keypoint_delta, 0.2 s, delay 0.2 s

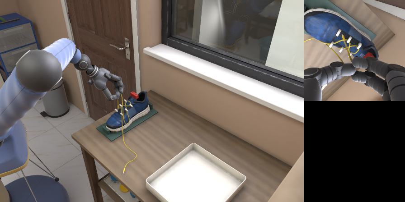R -180 764 1114, 56 80 19, 19 -35 92, 0, tips 0 -9 157, 15 4 159, -15 5 159. Base. Camera 961, -1 59 81, 100 2 0

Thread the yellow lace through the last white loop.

R494492498t500505497i500496498m500496498 B500500500
